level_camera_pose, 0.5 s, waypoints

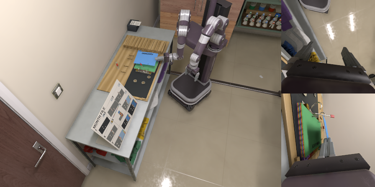R 59 1390 1391, -100 6 -7, -5 -99 -13, 1. L 351 1369 1142, 0 100 0, 65 0 -76, 94. Base. Camera 1482, -5 81 58, 100 6 0
R515847598400506493495401487001 L588842536500600500565500424094 B500500500

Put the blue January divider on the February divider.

R517851596400507497493401492000
